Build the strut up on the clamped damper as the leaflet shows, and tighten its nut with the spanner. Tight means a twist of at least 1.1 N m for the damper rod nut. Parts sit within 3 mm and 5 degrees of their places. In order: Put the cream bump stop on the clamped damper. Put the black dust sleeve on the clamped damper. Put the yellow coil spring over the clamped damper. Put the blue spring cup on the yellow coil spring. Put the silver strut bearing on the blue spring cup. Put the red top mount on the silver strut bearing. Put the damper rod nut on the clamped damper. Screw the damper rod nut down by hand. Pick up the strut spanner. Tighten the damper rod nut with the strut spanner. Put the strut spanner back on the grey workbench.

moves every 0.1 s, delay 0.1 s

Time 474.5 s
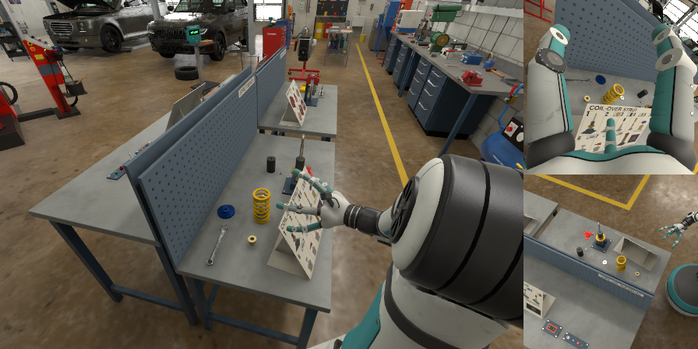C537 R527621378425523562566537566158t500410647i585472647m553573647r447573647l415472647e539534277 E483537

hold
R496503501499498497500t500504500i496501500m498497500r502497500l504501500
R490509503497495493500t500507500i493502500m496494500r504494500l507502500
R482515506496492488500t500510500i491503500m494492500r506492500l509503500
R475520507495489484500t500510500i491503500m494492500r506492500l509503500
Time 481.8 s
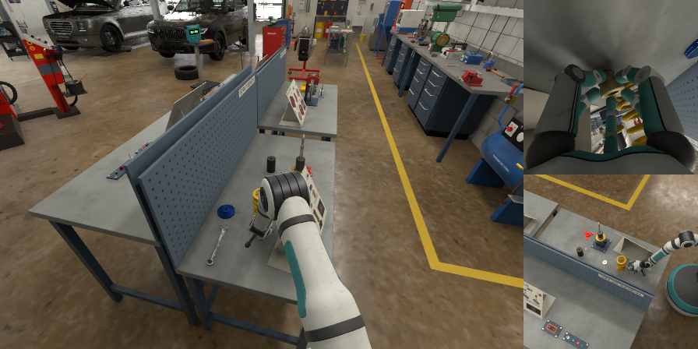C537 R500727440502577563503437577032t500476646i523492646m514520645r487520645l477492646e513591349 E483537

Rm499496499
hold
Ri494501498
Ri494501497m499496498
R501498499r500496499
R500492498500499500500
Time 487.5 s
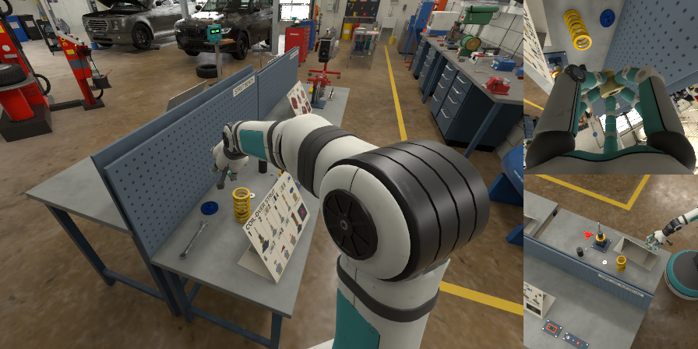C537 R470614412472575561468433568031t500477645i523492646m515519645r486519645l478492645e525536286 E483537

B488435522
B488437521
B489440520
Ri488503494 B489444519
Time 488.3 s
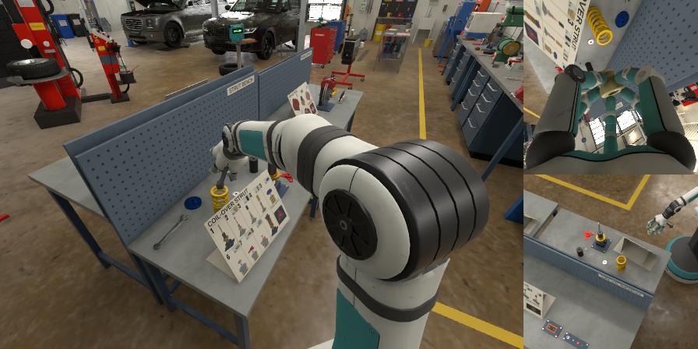C537 R469613412472575561468433568031t500477645i523492645m515519645r486519645l478492645e525536286 E483537

B496478507
B498487504
hold
B501497502
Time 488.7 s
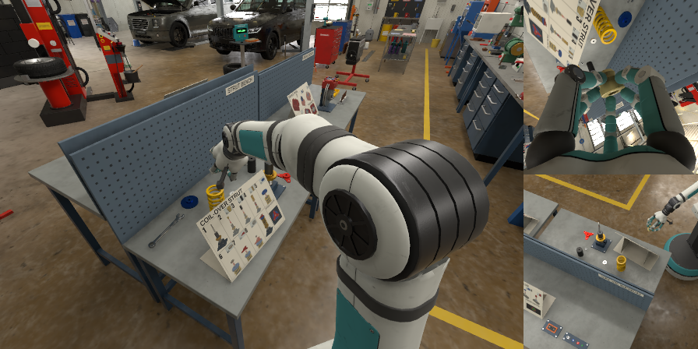C537 R469613412472575560468433568031t500477645i523492645m515519645r486519645l478492645e527536286 E483537

B503493504
B505487506
B507482507
B509477509
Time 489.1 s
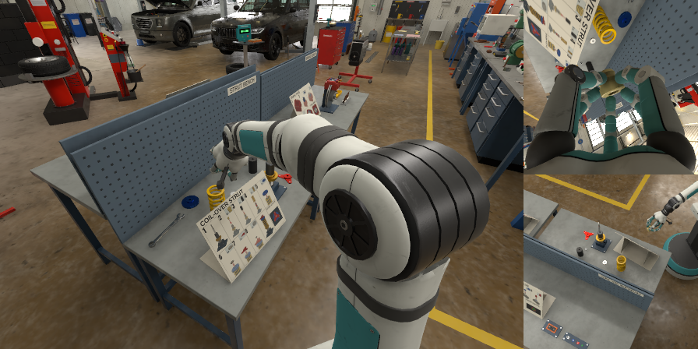C537 R470613412472575561468433568031t500477645i523492645m515519645r486519645l478492645e528536285 E483537

B511472512
B513468514
B514464516
B516459517
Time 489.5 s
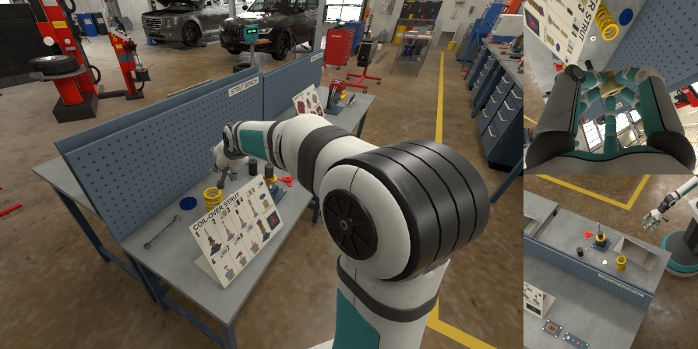C537 R470613412472575561468433568031t500477645i523492645m515519645r486519645l478492645e527536285 E483537

Rt501506497l507502497 B518455519
B520452521
B521449522
B523445524
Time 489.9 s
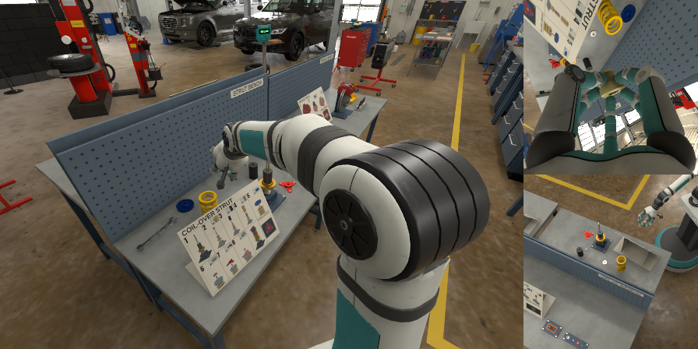C537 R470613412472575561468433568031t500477645i523492645m514519645r486519645l478492645e526536284 E483537

B524442525
B525440526
B526438527
B526436528
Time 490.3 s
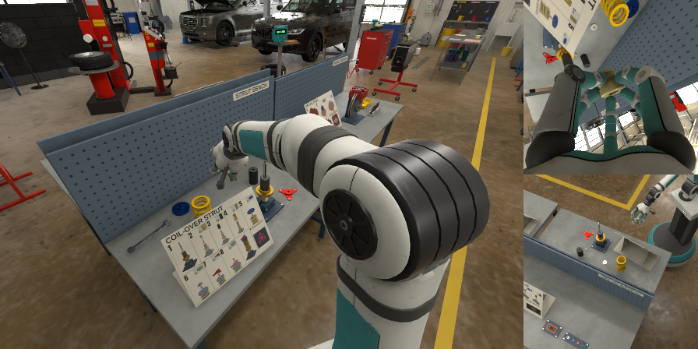C537 R470613412472575561468433568031t500477645i523492645m514519645r486519645l478492645e525536284 E483537

B527435528
B528434529
Rt501505498i487503493 B528433529
B528433529
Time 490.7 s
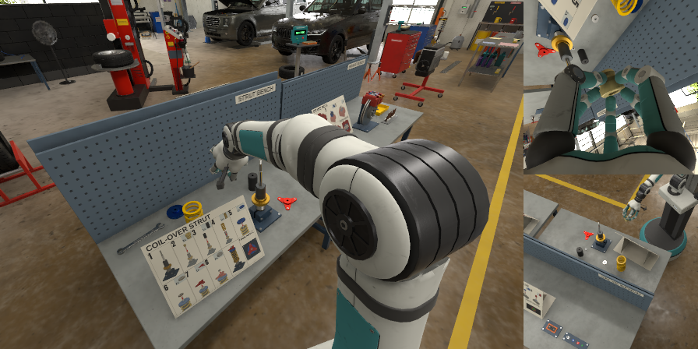C537 R469613412472575561468433568031t500477645i523492645m514519645r486519645l478492645e525536284 E483537

B528433529
B528433529
B527434529
B527436528
